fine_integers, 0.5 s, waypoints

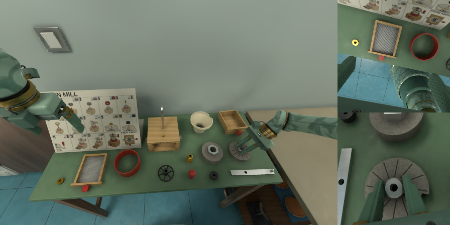R 420 -375 839, -12 58 -81, 98 18 -1, 28. L 380 293 1116, 9 0 -100, 1 -100 0, 110. Base. Camera 126 -6 1435, 68 -5 -73, -7 -100 0
42025,-37534,83851,-16631,-19924,-5314,2764,37992,29313,111551,-31379,-95,-1384,11000,0,0,0

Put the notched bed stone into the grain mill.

42173,-37095,86539,-17052,-19634,-5447,0,37992,29313,111551,-31379,-93,-1384,11000,27,2,-1
